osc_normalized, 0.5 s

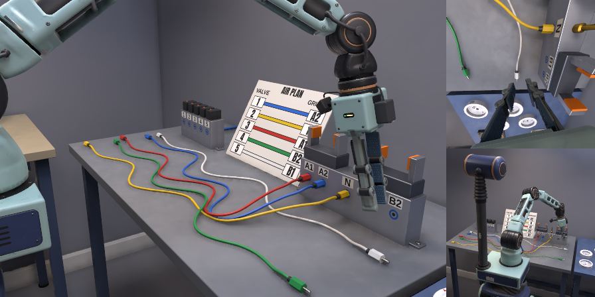R 606 -271 115, 7 -24 -97, 96 27 0, 30. Base. Camera 17 -694 422, 52 80 -31, 84 -54 0

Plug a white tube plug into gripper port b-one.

[-0.016, -0.090, -0.283, -0.004, 0.002, -0.373, 0.57, 0.000, 0.000, 0.000]
